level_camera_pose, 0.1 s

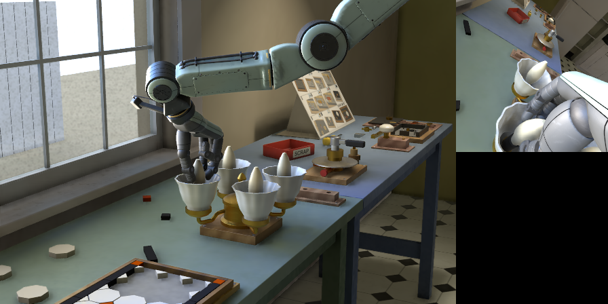R -74 423 1556, -1 100 0, 66 0 75, 27, tips 16 33 148, 33 78 151, 8 81 150, -14 52 67. Base. Camera 1377, 0 23 97, 100 0 0
R482606639499600500566500575027t500500500i500500500m500500500r500500500 B500500500

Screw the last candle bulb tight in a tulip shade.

R482604639500600500563500578033t500496499i499504499m500505500r500500502
